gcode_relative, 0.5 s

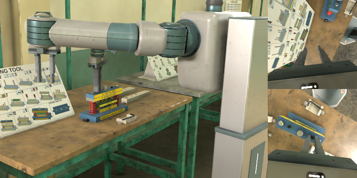R 617 105 147, 0 0 -100, -44 90 0, 18. L 639 384 229, 0 0 -100, -84 -54 0, 49. Base. Camera -672 1211 579, 66 -71 -24, -72 -69 3

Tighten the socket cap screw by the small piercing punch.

T1 G91 G1 X-0.9 Y-0.3 Z-0.5 A0.2 B0.2 C59.0 S18.4
